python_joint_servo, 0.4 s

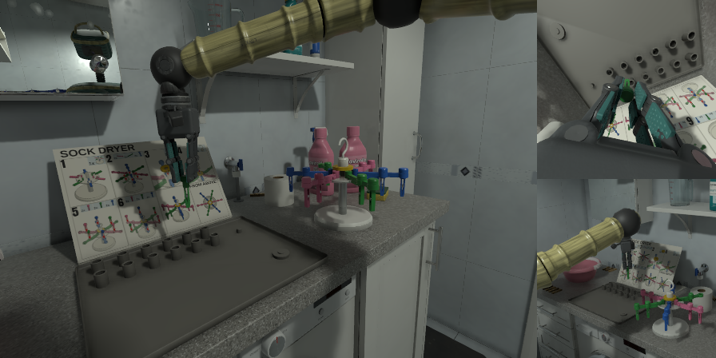R joints 108 19 62 72 113 75 -89, 909 -49 197, 2 0 -100, 71 70 1, 20. Torso joints 753. Base. Camera 326 224 307, 71 -67 -22, -69 -72 -5
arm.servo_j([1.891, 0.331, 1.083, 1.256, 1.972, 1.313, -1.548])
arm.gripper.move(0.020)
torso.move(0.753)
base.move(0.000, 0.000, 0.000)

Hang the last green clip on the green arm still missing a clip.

arm.servo_j([1.985, 0.508, 1.015, 1.392, 1.990, 1.314, -1.218])
arm.gripper.move(0.000)
